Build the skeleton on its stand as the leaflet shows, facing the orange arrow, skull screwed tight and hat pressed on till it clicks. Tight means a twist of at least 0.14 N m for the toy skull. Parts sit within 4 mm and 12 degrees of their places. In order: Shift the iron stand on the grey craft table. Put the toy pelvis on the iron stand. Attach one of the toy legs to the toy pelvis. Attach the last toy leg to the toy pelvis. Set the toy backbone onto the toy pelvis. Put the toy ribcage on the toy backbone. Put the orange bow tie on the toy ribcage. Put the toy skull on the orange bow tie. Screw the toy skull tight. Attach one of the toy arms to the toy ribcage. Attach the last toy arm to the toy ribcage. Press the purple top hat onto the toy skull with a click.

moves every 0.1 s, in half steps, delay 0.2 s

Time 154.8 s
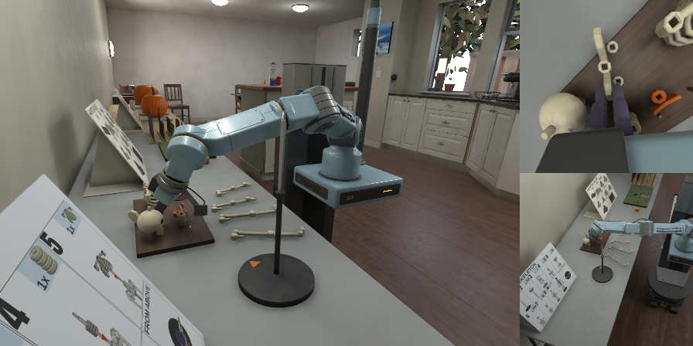C518 R441583407453588507514500599008e538521434

R500462500
R500474500
R500492500
hold
R500500500
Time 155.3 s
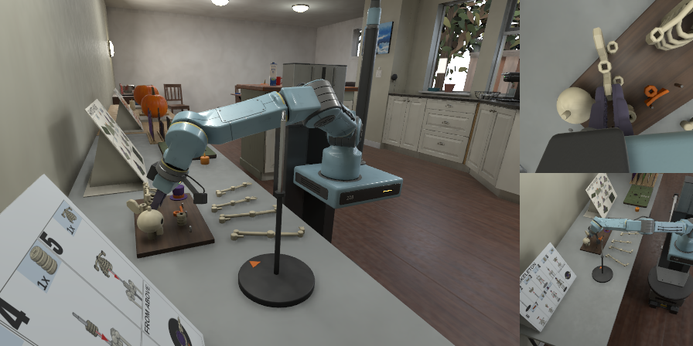C518 R441576407453588507514500599008e538517435

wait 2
R500496500
R500488500e501494499
R500476500e503480497
R500464500e501464499
R500454500e500456500
R500444500e500452503
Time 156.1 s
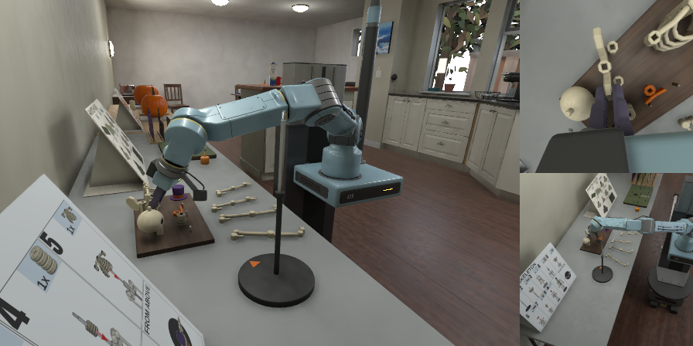C518 R441574407453588507514500599008e539515435

R500454500e500458503
R499464501e500464500
R500464500e500462500
R501462499e500462500
R500462500e500462500
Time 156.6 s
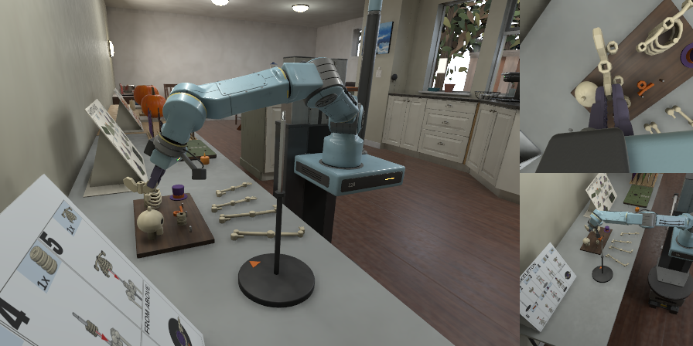C518 R440561407453588507515500599008e539503435

R500462500e500460500
R500462500e500462500
R500462500e500464500
R500466500e501464499
R500460500e501460499
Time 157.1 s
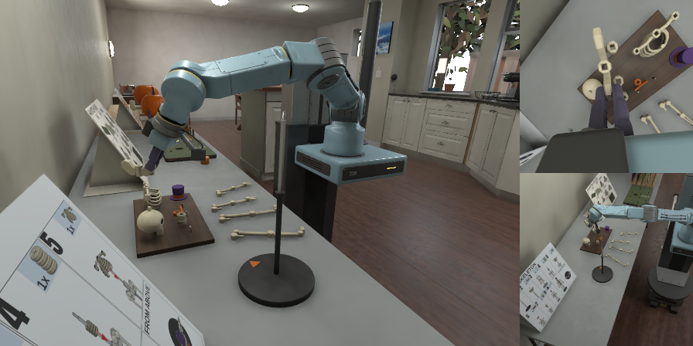C518 R441551407453588507514500599008e539493435

R500458500e500458500
R500458500e500458500
R500466500e500462500
R500478500e500470497
R499490501
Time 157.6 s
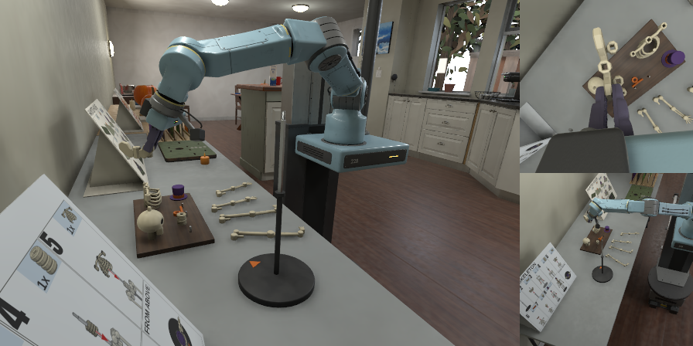C518 R441540407453588507514500599008e539482435

hold
hold
hold
hold
R503472497501490499500
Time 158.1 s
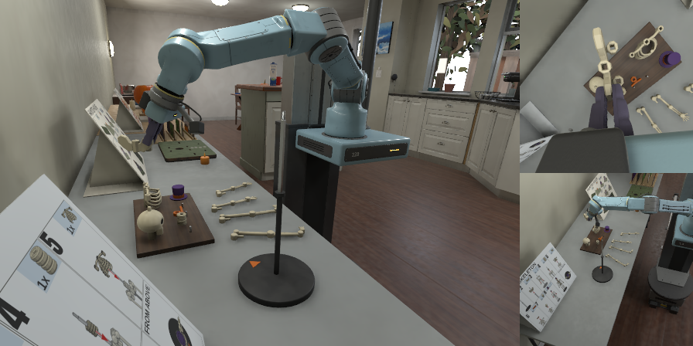C518 R440537407453588507514500599008e538478435

R510444495501478496500
R522422490501468493500
R536414481499462492500
R551414473501456493500
R565422466500452494500
